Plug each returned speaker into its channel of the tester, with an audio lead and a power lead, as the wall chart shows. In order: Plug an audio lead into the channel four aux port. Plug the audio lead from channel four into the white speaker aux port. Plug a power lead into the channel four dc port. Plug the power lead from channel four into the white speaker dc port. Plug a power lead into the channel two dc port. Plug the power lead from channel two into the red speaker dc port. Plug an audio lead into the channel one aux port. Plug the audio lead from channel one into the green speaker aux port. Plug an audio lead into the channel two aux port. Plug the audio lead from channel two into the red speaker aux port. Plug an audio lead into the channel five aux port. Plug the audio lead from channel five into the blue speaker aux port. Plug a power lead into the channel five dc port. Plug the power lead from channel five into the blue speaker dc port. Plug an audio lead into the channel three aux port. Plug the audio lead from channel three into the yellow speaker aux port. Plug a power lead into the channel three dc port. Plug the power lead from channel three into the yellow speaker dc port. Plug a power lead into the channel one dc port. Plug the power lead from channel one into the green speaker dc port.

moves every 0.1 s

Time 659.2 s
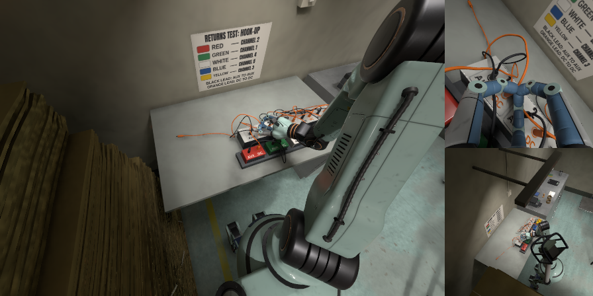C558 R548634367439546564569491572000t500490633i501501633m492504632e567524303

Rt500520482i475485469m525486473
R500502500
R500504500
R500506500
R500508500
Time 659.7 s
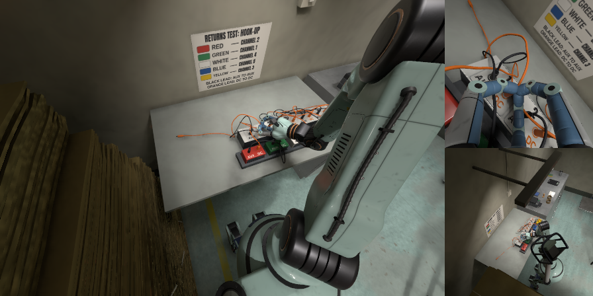C558 R548634367439546564569491572000t500490633i501501633m492504632e568524304

R500508500
R501509501t500517486i477486474m522488477
R501508501t500515488i479488478m519489481
R501508500t500513491i482489483m516491485
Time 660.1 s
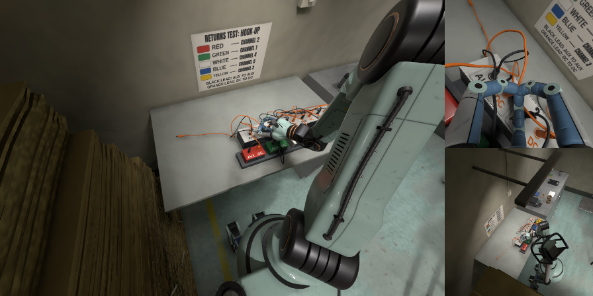C558 R548636367439546564569491572000t500491632i501501632m493504632e568526305

Rt500510493i485491487m513492489
R501509500t500508495i488493490m510494492
Rt500505497i491495494m507496495
Rt500503498i494496496m504498497
hold
R500508500
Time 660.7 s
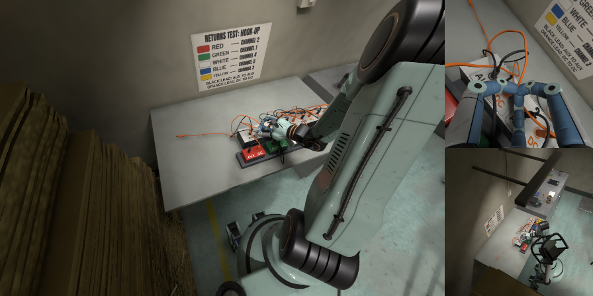C557 R548636367439546564569491572000t500490632i501501632m493504632e569526306

R500505500t500499499i500500498m499500498
R501501500t500490502i513507500m490505500
R501500500t500483502i522512501m484509501
Rt500484502i523511500m484509501
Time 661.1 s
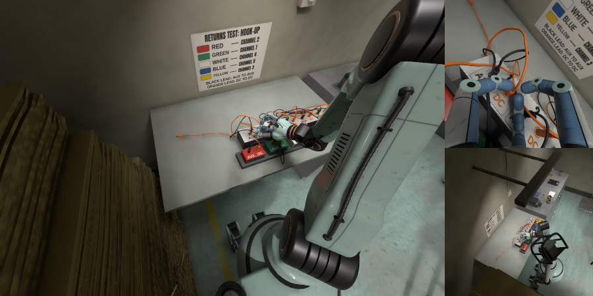C558 R548636367439547564569491572023t500478634i514508633m483509632e568525305

Rt500487500i515508500m486508500
Rt500495499i506504500m490506500
Rt500500499
hold
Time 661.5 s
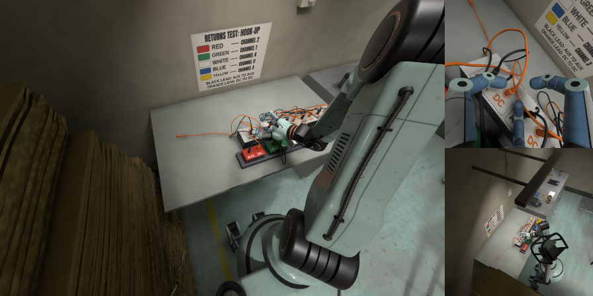C558 R548636367439546564569491572044t500471633i524514632m472516632e568525305

Rm499501500
Rm501500500
R501498499
R504493495m502499501
R507485492m503499501
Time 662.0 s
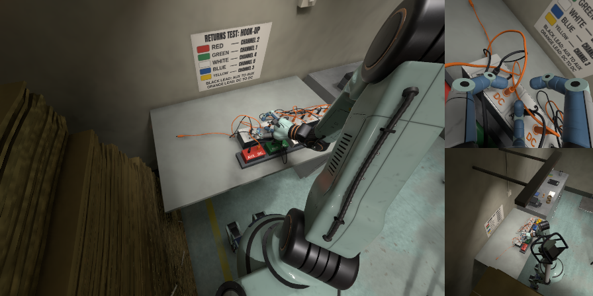C558 R549634365439546564569491572042t500472633i524514633m473516633e568524303

R509477490
R508471489501499499500m503499500
R502467492503496497500m502499500
R496467496504492494500
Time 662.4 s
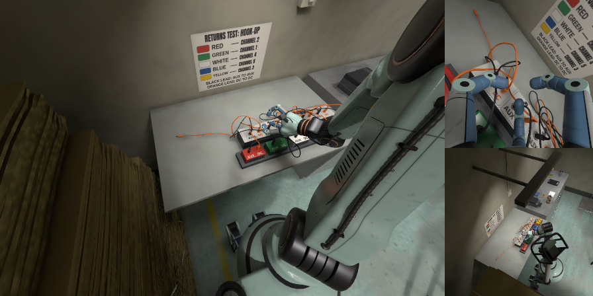C558 R551621361438547563565487575040t500472633i524514633m476515633e565516292

R491471499506489492500
R486476501507486492500
R481481503507484492500
R478486503506484492500
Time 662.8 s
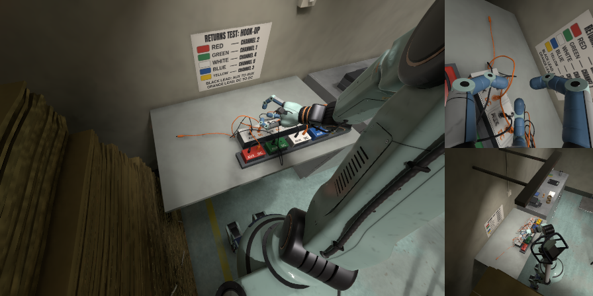C558 R544611362432549554546472584040t500472633i524514633m476514633e559512284

R477489504505483493500
R476491504504483493500
R476493504504483493500
R475494503505483493500
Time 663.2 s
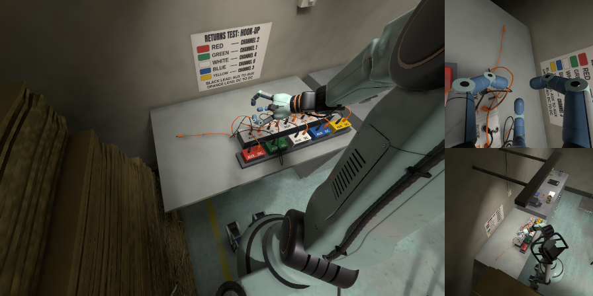C558 R533608363426554539520462590040t500472633i524514633m476514633e556512283

R474495503505483494500
R475495503505483494500
R475495504505483493500
R474496504505483493500
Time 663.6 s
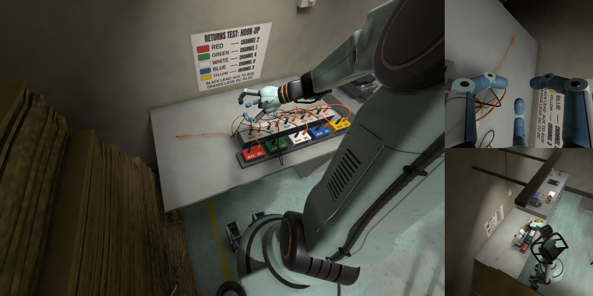C558 R522606364424560524493455589040t500472633i524514633m476514633e553512285

R474497504505483494500
R474497504505483494500
R474497503506484493500
R474498503506484493500
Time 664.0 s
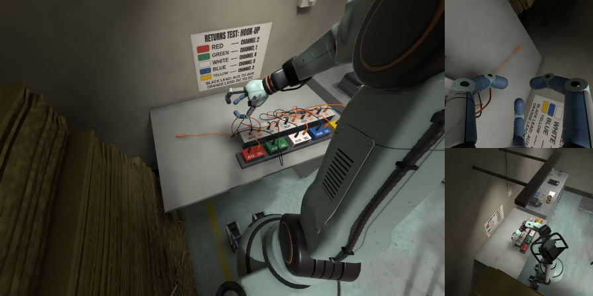C558 R511605365426567510466450580040t500472633i524514633m476514633e550514288

R474498503506484494500
R473499503506484494500
R472500503506484493500
R472500503507484493500
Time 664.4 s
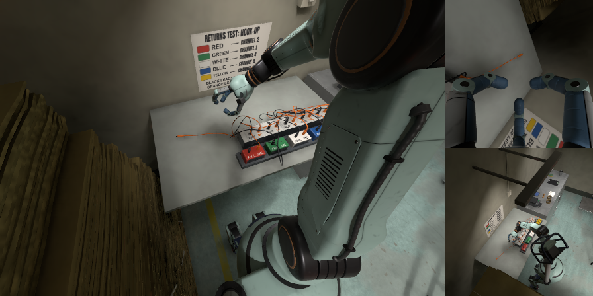C558 R500605366432574499443449564040t500472633i524514633m476514633e546515292

R472500503507484494500
R472501503507484494500
R471501504507484493500
R471502503507484493500
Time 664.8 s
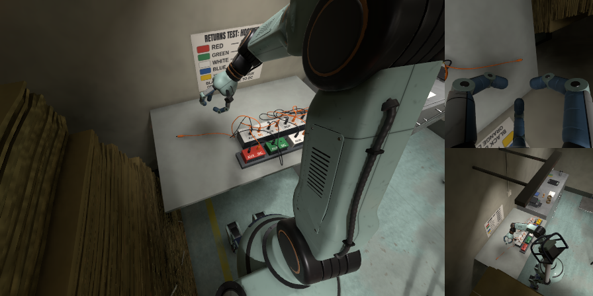C558 R488605367442581491425450542040t500472633i524514633m476514633e541518296

R470504503507484494500
R470505503508484494500
R470506503508484493500
R469507502508485493500
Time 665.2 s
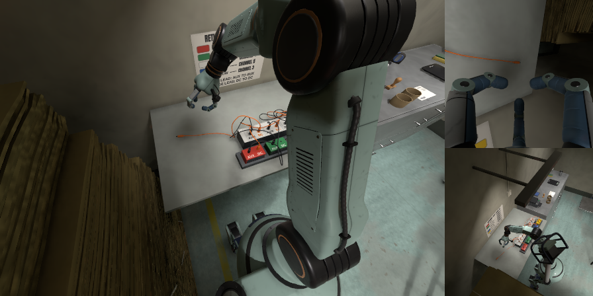C558 R475608369453587488412455517040t500472633i524514633m476514633e534522300

R469509502508485493500
R469510503508485493500
R468512503508485493500
R469514502509485493500
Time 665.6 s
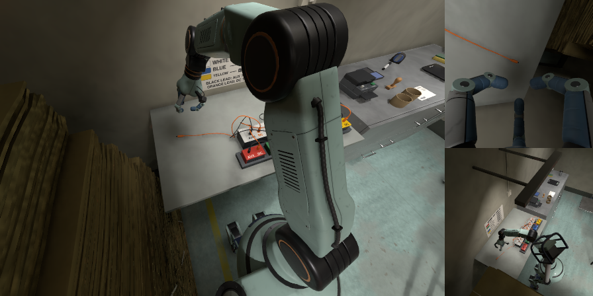C558 R462613370466593489407465491040t500472633i524514633m476514633e525528304

R471518502509485492500
R474523501508486491500
R479530501507487490500
R485534501506487489500
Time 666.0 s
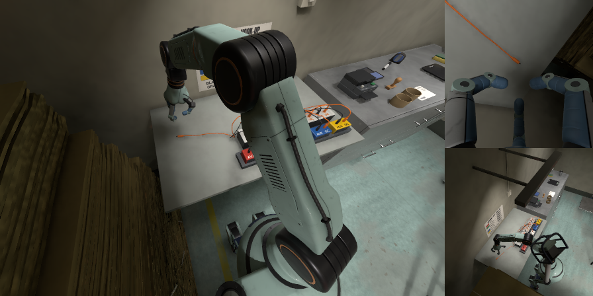C558 R452624371482598494407481468040t500472633i524514633m476514633e514536308

R489536501506487489500
R491534500505488490500
R492530499505490491500
R494526500504492492500
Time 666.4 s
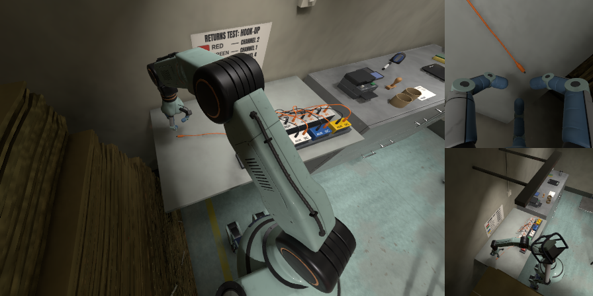C558 R449636371496600498412495453040t500472633i524514633m476514633e505546310

R496524500502495495500
R498520500
R500510499501500500500
R501502499
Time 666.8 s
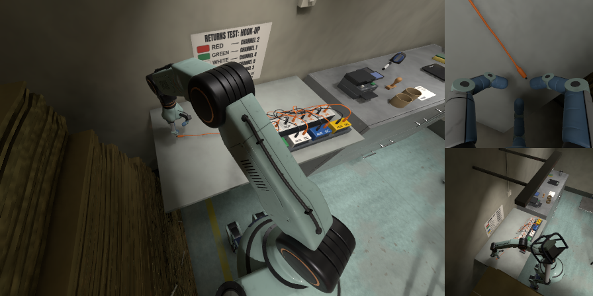C558 R448644371500600500414500449040t500472633i524514633m476514633e502550311

hold
hold
hold
R502507501t500502500i498499500m502498500
R505515501t500505500i496497500m505497500
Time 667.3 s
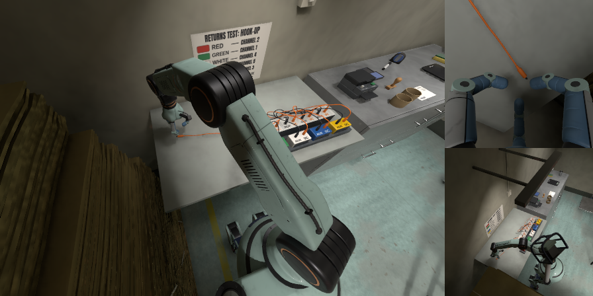C558 R449645371500600500414500450039t500472633i524514633m476514633e502550312

R508521500
R509523500t500504500i496497500m505497500
R508522501t500503500i496498500
R506521501t500503500
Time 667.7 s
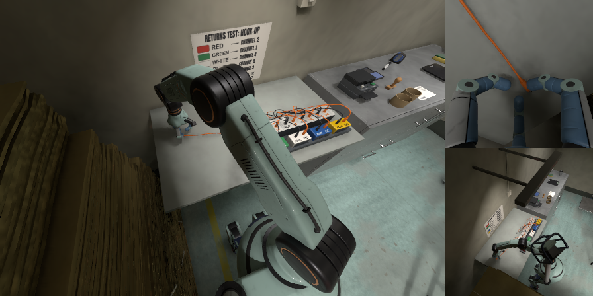C558 R452654371500600500414500450029t500477633i520511633m481511633e502552314

R504518500t500501498i497498498m504497497
R502515500t500507495i489494493m511493492
R501511500t500502499i496498498m504498498
R500508500t500506498i492496496m507496496
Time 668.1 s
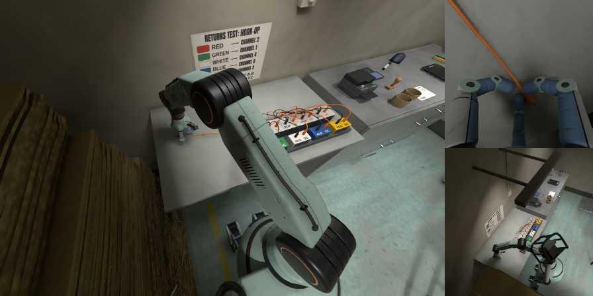C558 R453661372500600500414500450013t500483630i512507628m489506628e501555315

R500505500t500497503i506503504m493504505
hold
Ri508504504
Rt500496503i505503503
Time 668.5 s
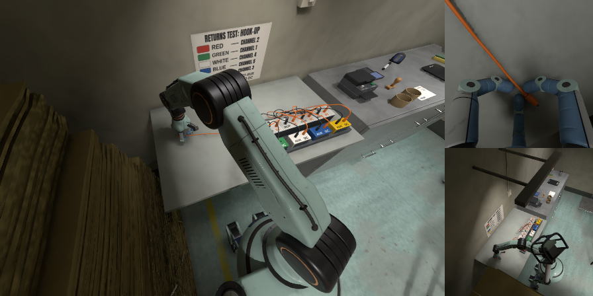C558 R453662372500600500414500450019t500482631i515509631m485508631e501555315

Rt500503502i499499502m502499502
R500502499t500504502
Rt500505501i497498501m503498501
Rt500504500i496498500m504498500
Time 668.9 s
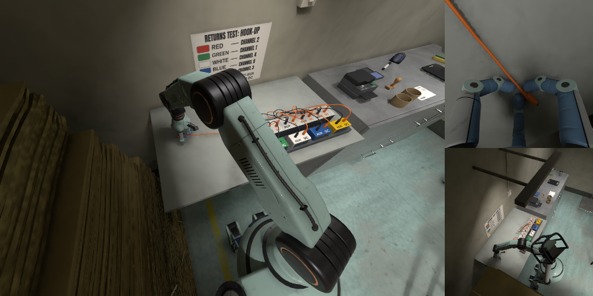C558 R453662372500600500414500450015t500485632i514508632m487507632e501555315

Rt500504500i496498500m504498500
Ri496498501m504498501
Rt500503501m504498501
Rt500504501i501501501m501499501
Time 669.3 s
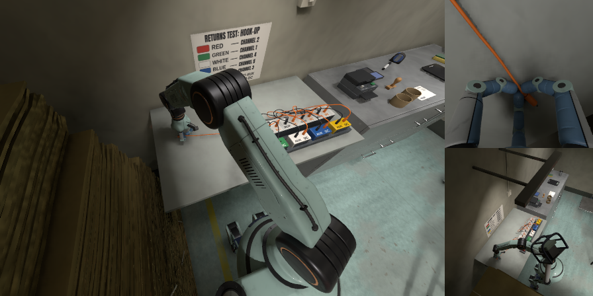C558 R453662372500600500414500450007t500489632i511506632m491505632e501555315

Rt500504500m499501500
Rt500505500
Rt500505500
R500500499
